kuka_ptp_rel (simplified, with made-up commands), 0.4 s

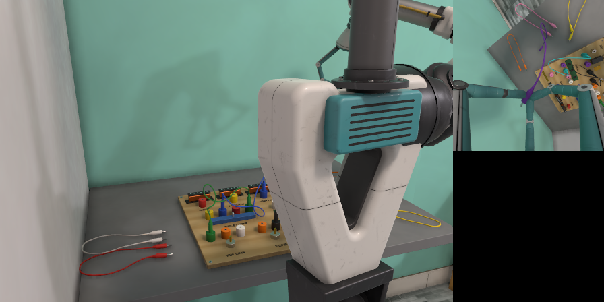R joints 140 74 -114 105 104 -91 -81, 555 -455 322, 27 10 -96, -35 94 -1, 5, tips 0 -11 164, 4 6 164, -5 6 165. Torso joints 333. Base. Camera -342 344 516, 86 -41 -31, -43 -90 -1

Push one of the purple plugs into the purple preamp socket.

PTP_REL {A1 -4.62, A2 -6.61, A3 -1.99, A4 -0.06, A5 1.91, A6 -5.60, A7 -17.67}
GRIP(0.0)
